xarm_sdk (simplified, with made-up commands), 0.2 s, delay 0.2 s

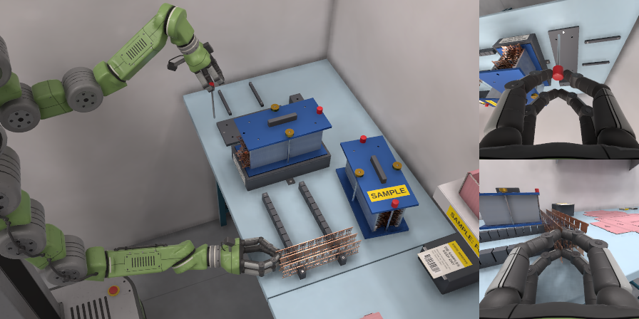R 649 -296 44, 94 -34 0, -34 -94 0, 0, tips 18 -2 144, 18 8 145, -18 8 146, -18 -3 144. L 654 211 251, 41 -7 -91, 17 99 0, 12, tips 18 12 146, 18 -16 146, -18 -6 146, -18 4 146. Base. Camera 354 -950 1278, 20 62 -76, 94 -33 -3
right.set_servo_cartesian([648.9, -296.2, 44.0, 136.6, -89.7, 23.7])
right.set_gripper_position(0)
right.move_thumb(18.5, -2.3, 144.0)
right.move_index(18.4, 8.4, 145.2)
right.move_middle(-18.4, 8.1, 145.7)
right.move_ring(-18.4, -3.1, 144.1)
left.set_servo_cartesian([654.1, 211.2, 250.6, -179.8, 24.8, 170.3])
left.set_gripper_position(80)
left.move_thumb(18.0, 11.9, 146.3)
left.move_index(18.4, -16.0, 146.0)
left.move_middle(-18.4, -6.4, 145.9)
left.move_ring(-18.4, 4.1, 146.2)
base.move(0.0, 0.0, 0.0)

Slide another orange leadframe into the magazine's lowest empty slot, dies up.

right.set_servo_cartesian([645.1, -296.9, 45.8, 14.9, -89.7, 152.7])
right.move_thumb(18.5, 23.2, 126.4)
right.move_index(18.4, -31.1, 115.7)
right.move_middle(-18.4, -33.4, 114.2)
right.move_ring(-18.4, 32.9, 116.1)
left.set_servo_cartesian([654.0, 210.9, 250.7, -179.8, 24.8, 170.3])
left.set_gripper_position(0)
left.move_thumb(19.0, -1.1, 140.2)
left.move_index(17.4, 3.0, 137.0)
left.move_middle(-18.4, 12.0, 136.5)
left.move_ring(-18.4, -15.2, 135.6)
base.move(0.1, 0.0, 0.0)
